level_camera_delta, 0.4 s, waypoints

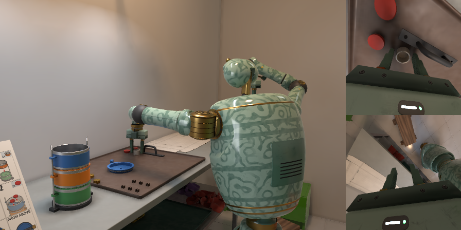R 464 154 1748, 1 100 0, 49 -1 -87, 36. L -197 435 1611, -1 100 -1, 96 1 -27, 48. Base. Camera 462, 0 14 99, 100 -1 0

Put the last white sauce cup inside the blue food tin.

R500500500 L500499500500500500493 B500500500
